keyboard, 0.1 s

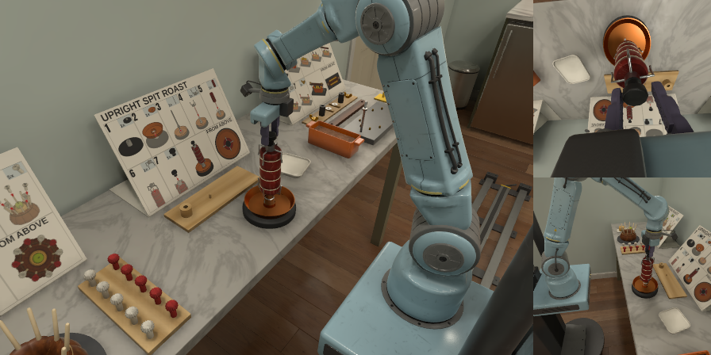R 21 477 829, 0 100 0, -49 -1 -87, 38. Base. Camera 722, 0 60 80, 100 -1 0

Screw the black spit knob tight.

> a1 q1 z8
